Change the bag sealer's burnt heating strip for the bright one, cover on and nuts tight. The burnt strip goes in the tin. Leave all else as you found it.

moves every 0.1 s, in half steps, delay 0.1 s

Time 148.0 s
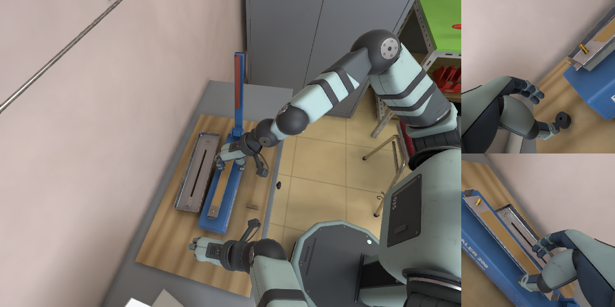C557 R491652340494600501402494517042t513512605i520566605m505566605r492534553e576576367 L467666281471595511593530482044t512490605i520434605m505434605r492466555e515588217

R577532547503486508500e558514578 L502498500t500498500i500501500m500501500r500500501
R567544541503486508500e547528573 Lt501494500i500503500m500503500r501500498
R559552536502488506500 Lt500498500i500501500m500499500r501500500
R544548527 Li500499500m500499500
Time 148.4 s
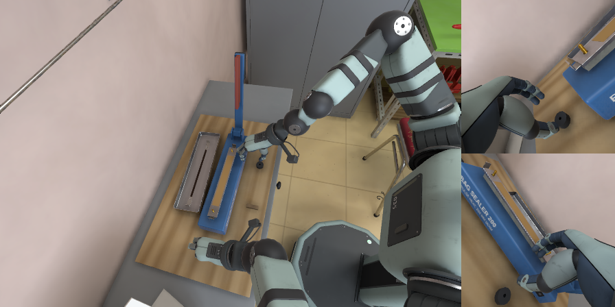C557 R506660349487599502401487507042t513512605i520566605m505566605r492534556e588581382 L467666281471595511593530482039t513487605i520436605m505436605r492466555e515588217

R531540518500498502500 Lr500500501
R517524509 Li500499500
hold
hold
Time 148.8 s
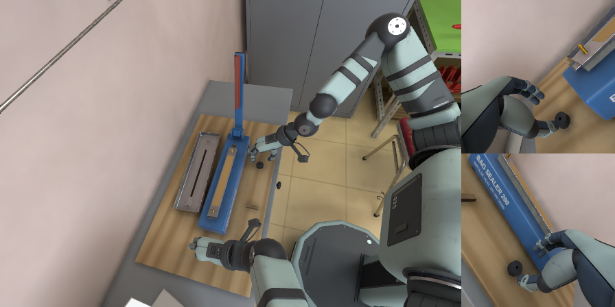C557 R512668353486599502401486505042t513512605i520566605m505566605r492534556e590584386 L467666281471595511593530482040t513487605i520435605m505435605r492466555e515588217

hold
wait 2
R502498498
hold
hold
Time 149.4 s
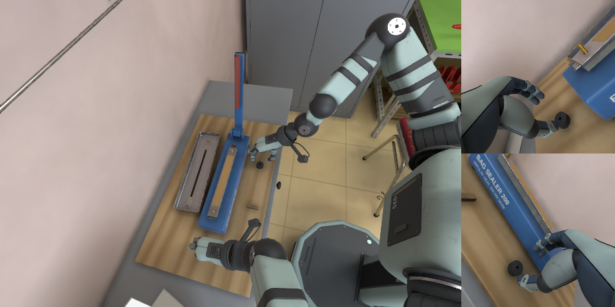C557 R512668352486599502401486505042t513512605i520566605m505566605r492534556e589584386 L467666281471595511593530482040t513487605i520435605m505435605r492466555e515588217

hold
R498510500499500492500t500501500 L498506500495500488500t500497500i500501500m500501500
R494520500497502484500t500507499i500497500m500497500r500500499 L496514502490502477500t500493499i500503500m500503499r500500498
R492526501497502482500t500502500i500499500m500499500r500501500 L494518502488502473500t500498500i500501500m500501500r499500500
R494526500497502482500t500504500i500498500m500498500 L494520500490502473500t500501500r500500501
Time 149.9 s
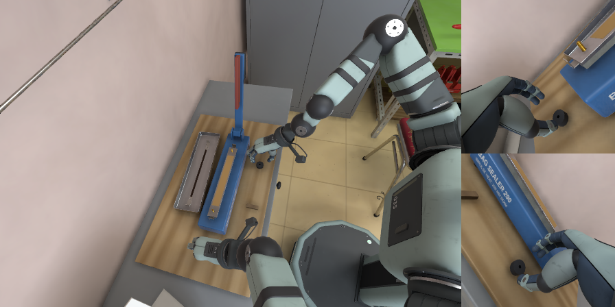C557 R511671352494600501400494506037t513515604i520565605m505565605r492534555e586585384 L467668281482598507596519480035t513483604i520436605m505436605r492466554e514588219

R500524500t499499500 L496520500490502475500r500500501
R502524500 L498522502493502480500
R502520500r500499500 L502526502495502488500
R502516500 L502528500
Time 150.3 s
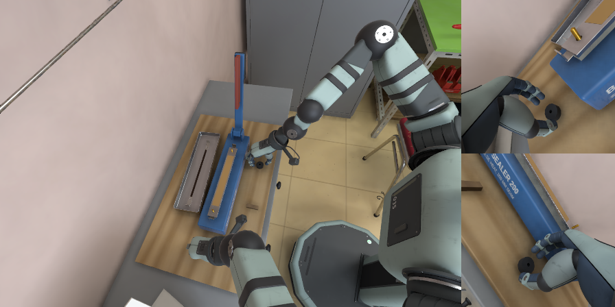C557 R510676352500600500400500507036t513515604i520564605m505564605r492534556e583586383 L466673281498600501598502478037t512485605i520436605m505436605r492466555e513589221

R502508500 L502516500
R502502500 L502504498
hold
hold
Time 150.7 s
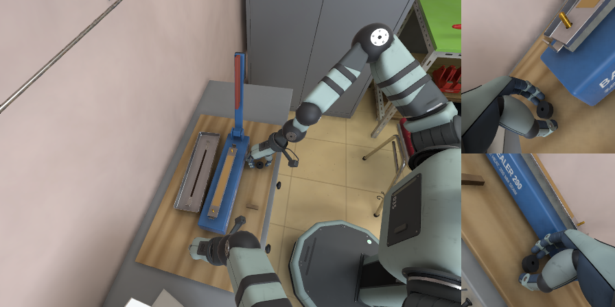C557 R510678353500600500400500506036t512515604i520564605m505564605r492533556e582588383 L466677281500600500597500478037t512485605i520436605m505436605r492466555e512591222

R502498498t500501500i500499500m500499500 L502496502t500498500i500502500m500502500
R502498498500498500500t500505500i500496500m500496500 L502496502500498502500t500495500i500505500m500505500
Ri500496500m500496500 Lt500495500m500505500
R502498500500498500500i500496500m500496500 L504498500500498500500t500495500i500505500m500505500
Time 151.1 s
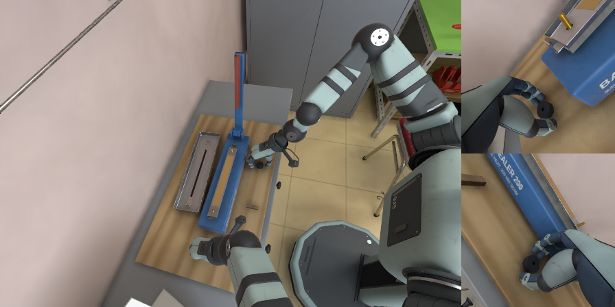C557 R511678352500600500400500506032t512517604i520561605m505561605r492533556e582588383 L466677281499600500598500478032t512483605i520439605m505439605r492466555e512591223

Rt500504500i500496500m500496500 Lt500495500i500505500m500505500
Ri500496500m500496500 L502498500500498500500t500496500i500505500m500505500
Rt500504500i500496500m500496500 Lt500495500i500505500m500505500
Rt500504500i500496500m500496500 L502498500500500500500t500499500i500501500m500501500
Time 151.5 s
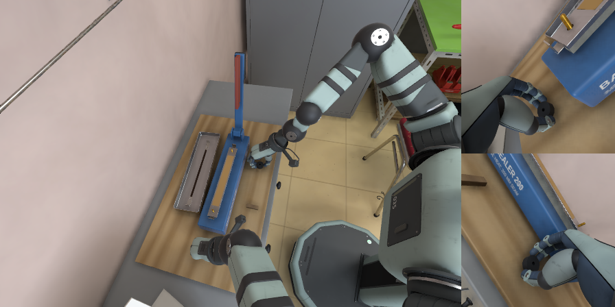C557 R510678352500600500400500505022t513521604i520556605m505557605r492533556e582588383 L466677281500600500598500480022t513479605i520444606m505444606r492466555e512590223

Rt500499500i500496500m500501500 L502498500500502500500t501492498i500503499m500503499r500500499
R502500500500502500500t500501500i499500500m500499500 Lt501486496i499506498m500505497r500500497
Rt501508498i499498499m500497498r500500499 Lt502482494i499508497m500508496
Rt501515497i499496499m500493498r500500497
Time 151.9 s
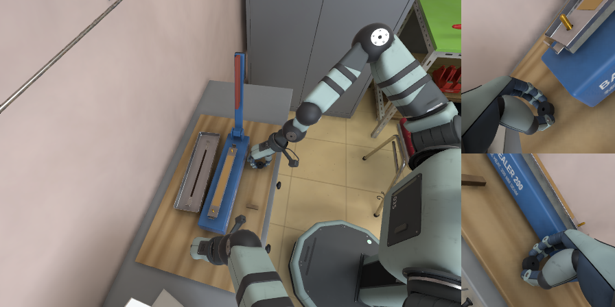C557 R510678352500600500400500506022t512521605i520555605m505556605r492533555e582588383 L466677281500600500598500479020t513477604i520445605m505445605r492466554e512590223

Rt501513497i500495499m500494498 Lt501483495i499510497m500509497r500500498
R502498500 Lr500500498
R502494500i499494498m500493498r500500498 L502496500r500500498
R500476500r500500498 L502478502
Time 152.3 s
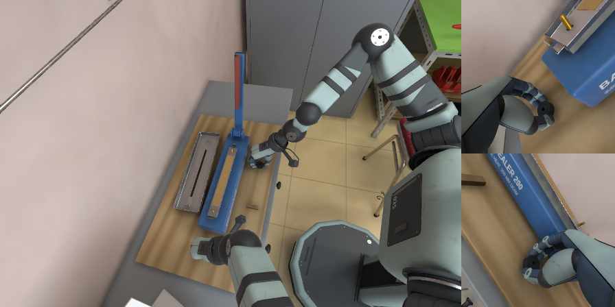C557 R510678352500600500400500506019t513523604i520554605m505556605r492533552e582587383 L466677281500600500598500479019t512477604i521445605m506445605r492466551e512590223

R496452500t501512496r500500498 L505454508500502500500t502483495m499508497r500500498e510484495
R490428503r500500498 L507430516500508500500e516476493
R480414505t501513496r500500498 L510418523500514500500
R467412508r500501498e507474483 L513418539500516500500t503483495r500499498
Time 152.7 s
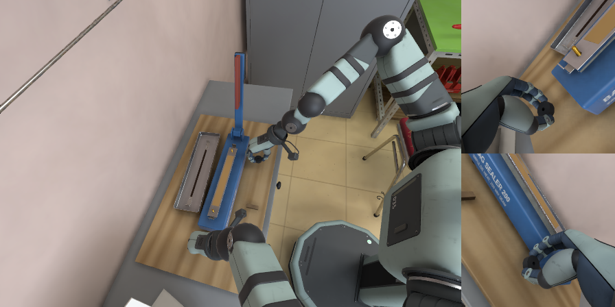C557 R507664353500600500400500506019t513523604i520554605m505555605r492534550e586581381 L467663284500600500596500473019t512477604i521445605m505446605r492466549e515585221

R451420514t500514496m499493497r500501498 L514424553500516500500
R433444519500502500500i499494498 L517444567500518500500
R423470519m500492497r500501499 L521466575500516500500
R433496517r500501499 L519488567502510500500r500499499
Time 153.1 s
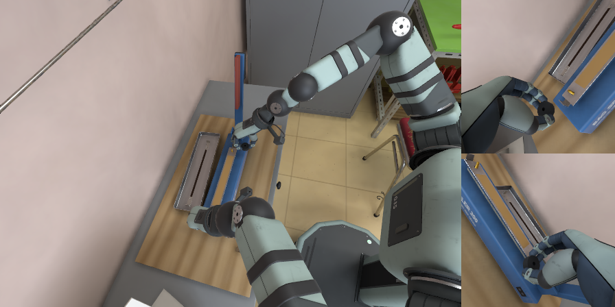C557 R493651357500600500400500507018t513523604i519554605m505555605r492535548e581579375 L471651298500600500592500461019t513477604i521445605m505446605r492465547e518579229

R451512514 L516504551
R474510508t501516495i500493498r500501499 L510506527500502500500
R494502500
L504498500
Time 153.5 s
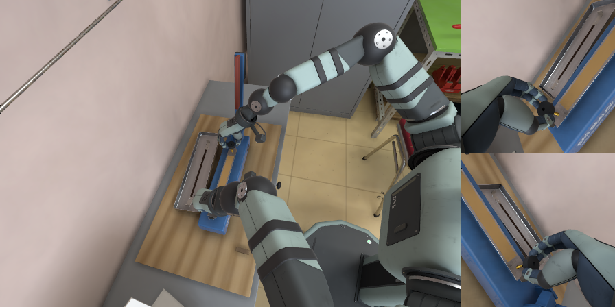C557 R486653359500600500400500507018t513523604i520554605m506555605r492536547e576582373 L472652305500600500591500459019t513477604i521445605m505446605r492464547e518578235

hold
hold
hold
hold
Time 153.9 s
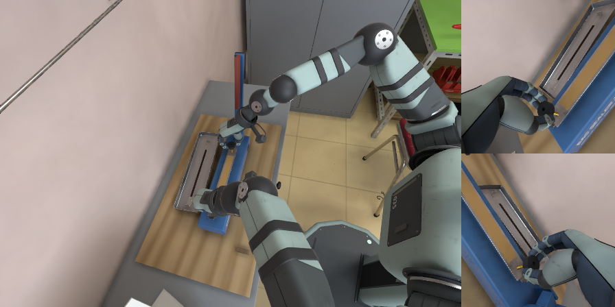C557 R486653359500600500400500507018t513524604i521554605m506555605r492536547e576582373 L472652305500600500591500459019t513477604i521445605m505446605r492464547e518578235

L500498498
hold
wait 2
R502502500 L502502498
R502506500 L502506496
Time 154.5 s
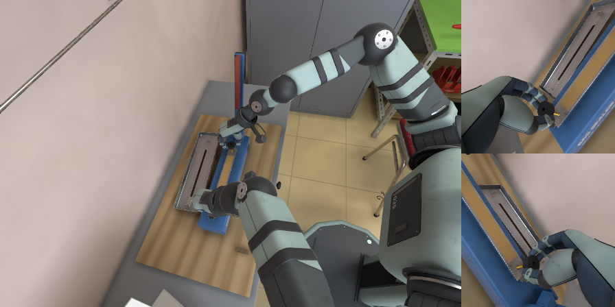C557 R486653359500600500400500507018t513524604i521554605m506555605r492536547e576582373 L472652305500600500591500459019t513477604i521445605m505446605r492464547e518579235

R502510500 L502508496
R502510500m499491496 L502510498
R502508498 L502510500
R502504498 L502506500
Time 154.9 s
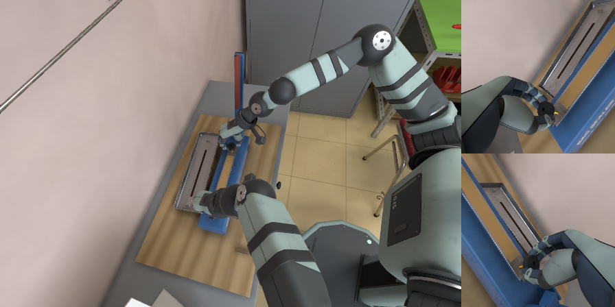C557 R486655359500600500400500507018t513524604i521554605m506555605r492536547e576583373 L472654305500600500591500459019t513477604i521445605m505446605r492464547e517579235

R502502498 L504502500
R504502500 L504500500
R502502502 L502500502
L500502502
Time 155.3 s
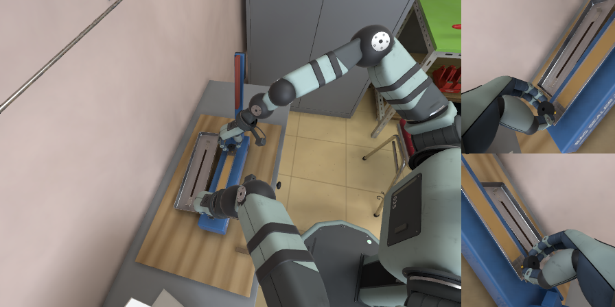C557 R486656358500600500400500507018t513524604i521553605m505555605r492536547e575583373 L472655305500600500591500459019t513477604i521445605m505446605r492464547e517580235

R500500500 L500502500
R502502500 L502502498
R502504500 L504502498
R502506500 L502506500
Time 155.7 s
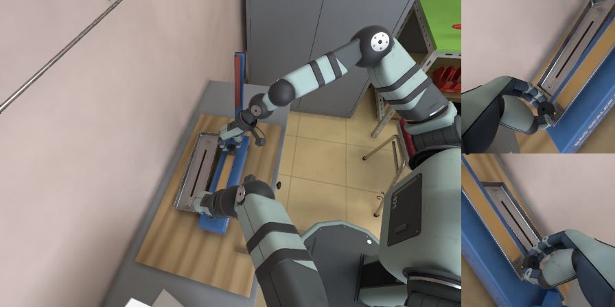C557 R486657358500600500400500507018t513523604i521553605m505555605r492536547e575583373 L472656305500600500591500459019t513477604i521445605m505446605r492464547e517580235

R502508500 L502508500
R502510502 L502508500
R502508502 L502506500
R502504502
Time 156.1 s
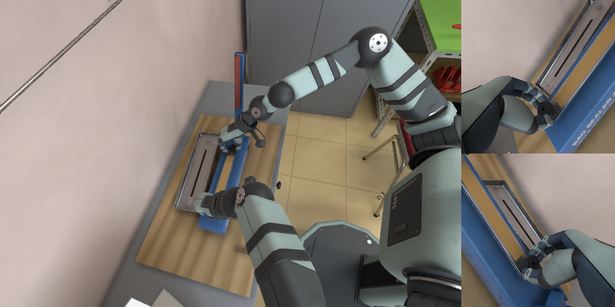C557 R486658358500600500400500507018t513523604i521553605m505555604r492536547e575584374 L472657305500600500591500459019t513477604i521445605m505446605r492464547e516581236

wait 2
R502500502t500510497i499497499m500495498 L504500500t501489497i498506498m500504498
R502498502500502500500t500502500i500499500m500499500 L506498500500502500500t500498500i500501500m500501500
Rt500499500i500501500m500501500 Lt500501500i500499500m500499500
R502498504500502500500 L504498502500502500500
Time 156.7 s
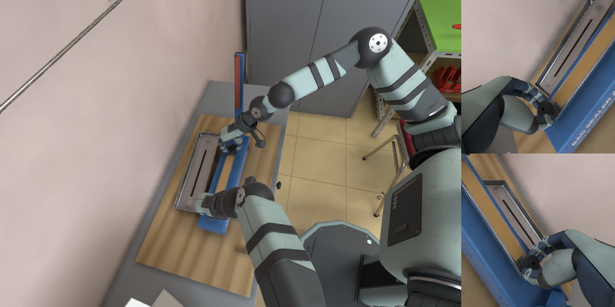C557 R486658358500600500400500507020t513522604i521554605m505555605r492536547e575584373 L472657305500600500591500459021t513477605i521444605m505444605r492464547e516581235

R505498508t500500499i500501500m500501500 L506498506t500501500
R503498512t500499500i500501500m500501500 L509498511t500501500i500499500m500500499
R503498518t499497500i500503500m500503500 L511498517t500505500i500496500m500497500
R504500524 L512498521m500497500e495508518
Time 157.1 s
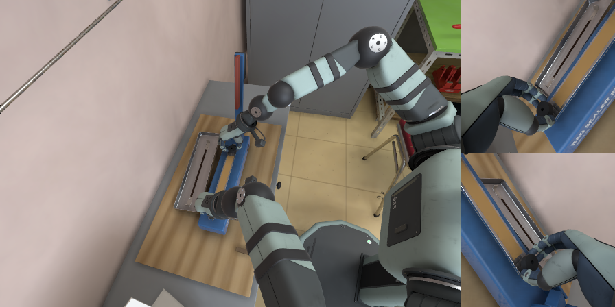C557 R486658360500600500400500508024t514520604i521556605m505557605r492536547e575584374 L473657306500600500591500458024t513479605i521442605m505442605r492464547e516580237

R491498519i500502500 L500498524t500503500i500498500
R480498505i500502500m500501500r500499503 L483498515r500501502
R481500465i499502500m500501500r500498505 L472500476r500501504
R495500432r500498506 L473500438i499500500r500502505
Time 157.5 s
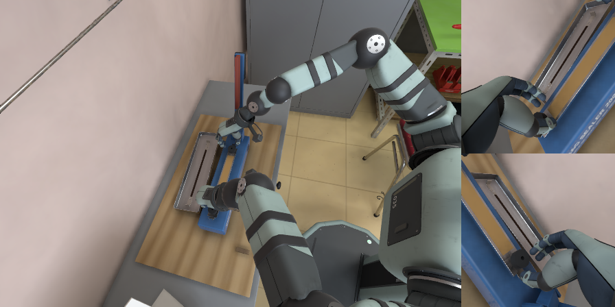C557 R484658363500600500400500508028t513518604i521558605m505559605r492536547e574585374 L472657310500600500591500458030t513482605i521439605m505440605r492464547e516582240

R524496436r500499505e499492490 L501498434r500501505
R540494469t508506500e519492515 L529498458t493495499
R534498532t503503500r500500502 L545498519t498497500r500500503
R515500575t501501500m500501500 L539498567t499499500
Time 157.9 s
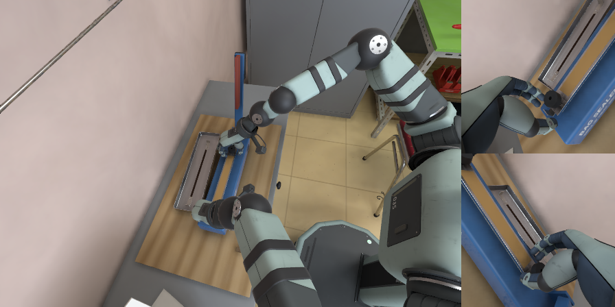C557 R488658354500600500400500508030t513518604i520560605m505560605r492534554e576583374 L473657299500600501591500459031t512482604i520438606m505440605r492466553e517581232

R487504569t499500500r500500501 L509500574
R468502526m500497500 L479498542i501507499
R469496462 L460496479i500502500m501503499
R486496423 L467500432m501501500r500500501
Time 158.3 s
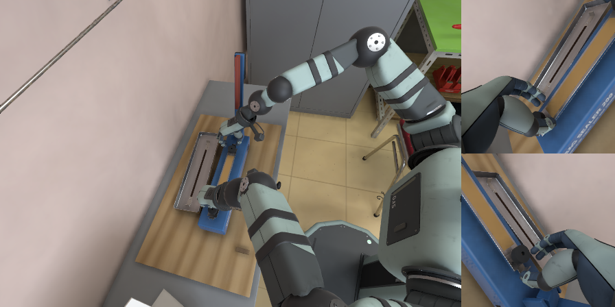C557 R485659364500600499400500508030t513518604i520560605m505561605r492534555e575586375 L473657311500600500591500458030t512482605i520439605m505439605r492466555e516581240

R519498436 L499500432t499500500
R540498471t507506500 L529500460t494495499e501500464
R537500537t503503500 L546500523
R518500579t501501500m500501500 L539498569t500499500
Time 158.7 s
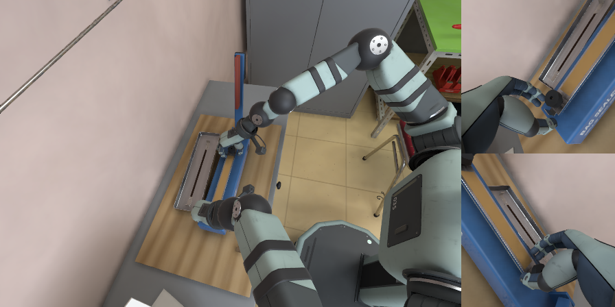C557 R488658354500600500400500508030t513518604i520560605m506560605r492534555e576583374 L473657299500600501591500459031t512482605i519439606m506440605r492466555e516581232

R487502567m499497499 L511498573
R466502526i499498500m499497499 L481500539i501506499m500503499
R469498464e462516471 L460498477i500501500m500502499
R487496425 L465500434
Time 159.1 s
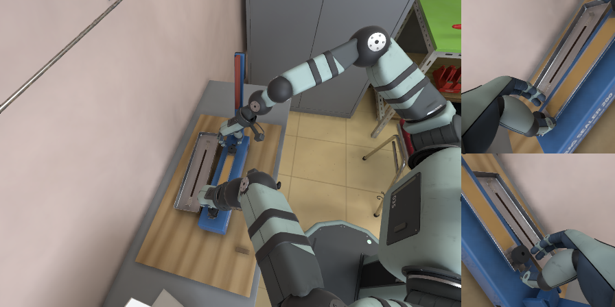C557 R485659364500600499400500508030t513518604i520561605m506561605r492534555e575585375 L473657311500600500591500458030t513482605i520440605m506439606r492466555e516581240

R519498436 L499498434
R540498471 L529500462t494495499
R537500535 L546500521
R515498577 L541498569t499500500
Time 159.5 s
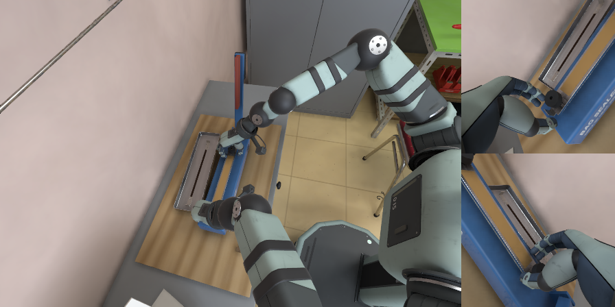C557 R488658354500600500400500508031t513518604i520561605m505561605r492534555e576583374 L473658299500600501591500458031t513482605i519438606m505440605r492466555e517580232

R487502569 L511498573i501504499
R466502526 L479498542i501507499
R469498462 L458498477i501502500e485518483
R489496425 L465500432e488514447
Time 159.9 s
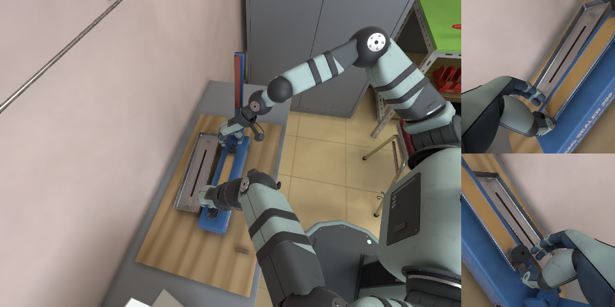C557 R485659365500600499400500508030t513518604i520561605m505561605r492534555e575586375 L473657311500600500591500458031t512482605i519440605m505439605r492466555e517581240

R519498436t501501500 L499500434t499499500i500499500e498504446
R540498471t506505500 L531500462t495494499
R537500537 L548498523t499498499
R518500579t500501500 L541496569t500499500
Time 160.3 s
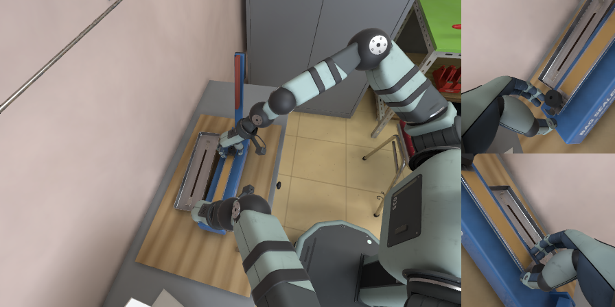C557 R487659353500600500400500508031t512517604i520561605m505561605r492534555e574583372 L472658299500600501591500458031t513483605i520440605m505439605r492466555e516581230

R487502569e495522514 L509498574
R466502526e467524486 L479500542i501507499
R467498462e462512467 L460498479i500502500
R486496423e471498466 L465500434
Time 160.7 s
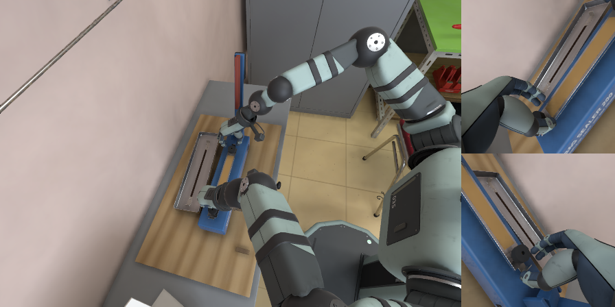C557 R484659364500600499400500508031t512517605i520561605m505561605r492534555e573586373 L472657311500600500591500458030t513482605i520440605m505439605r492466555e516582238

R519496436 L499498434
R540498471t507505500 L529500460t493495499
R537500537 L546500521t498498499
R518500579t501501500 L541498569
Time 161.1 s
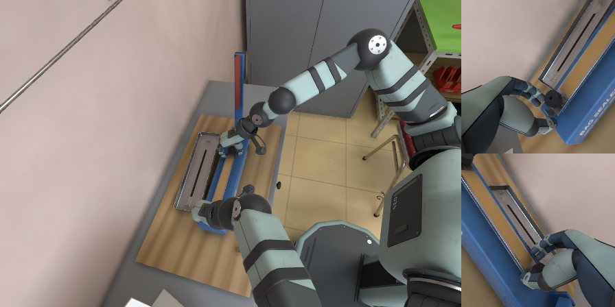C557 R487659353500600500400500508031t512517604i520561605m505561605r492534555e574584373 L472658299500600501591500458031t513482605i520440605m505439605r492466555e516581230

R487502567 L511498573
R466502524 L479498540i501506499
R467496464 L458498477i500501500e487520483
R487498425 L465500434
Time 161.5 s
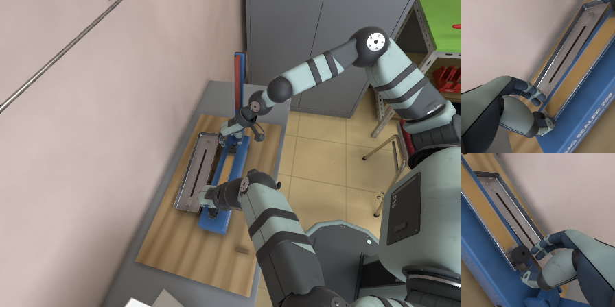C557 R485659364500600499400500508030t513518604i520561605m505561605r492534555e575586375 L473657311500600500591500458030t512482604i520439605m505439605r492466555e516581240

R519498436 L499500434
R542498471 L529500460t494495500
R537500537 L548500521
R517498577 L543496569
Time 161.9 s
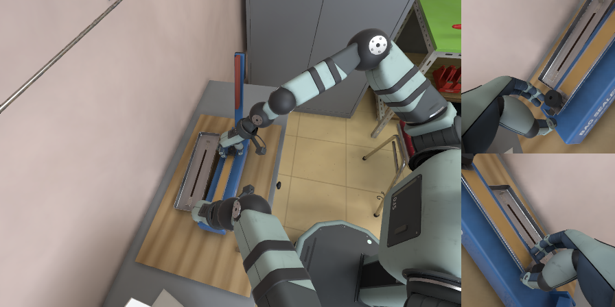C557 R488659354500600500400500508031t513518605i520561605m505561605r492534555e576583374 L473658299500600501591500458031t512482604i520438606m505439605r492466555e517580232

R499502566 L521498567i501504499
R490502527 L502500536t501500500i501508499
R490496497 L492496505i500502500
L493498492
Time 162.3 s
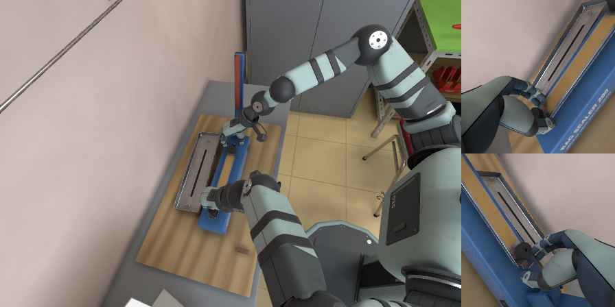C557 R487659364500600499400500508030t513518604i520561605m505561605r492534555e576585376 L475658310500600500591500458030t512481605i520440605m505439605r492466555e517580239

L498500494i500499500
hold
R502500502
hold
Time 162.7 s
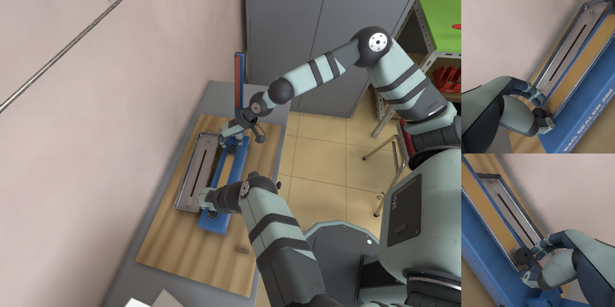C557 R487659363500600500400500508030t513518604i520561605m505561605r492534555e576585376 L474658309500600500591500458030t513481605i520440605m505439605r492466555e517580239

L504498500
hold
hold
hold
